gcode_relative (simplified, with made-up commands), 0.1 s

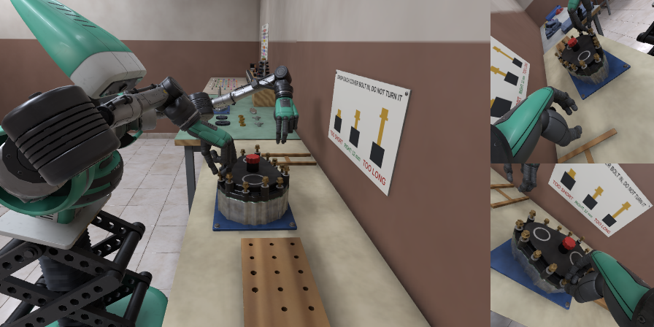R 449 -68 129, 5 0 -100, 100 -1 5, 5, tips 15 37 124, 23 56 125, 6 57 126, -10 40 66, -21 39 60. L 646 226 119, -1 2 -100, 0 100 2, 30, tips 15 -24 124, 24 -69 125, 6 -69 125, -10 -40 66, -21 -39 60. Base. Camera 485 -762 429, 4 92 -38, 100 -4 1

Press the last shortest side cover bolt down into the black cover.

T1 G91 G1 X0.0 Y0.0 Z0.0 A0.0 B0.0 C0.0 S6.2
T1 M100 (index) -0.3 1.7 0.5
T2 G91 G1 X0.0 Y0.0 Z0.0 A0.0 B0.0 C0.0 S29.9
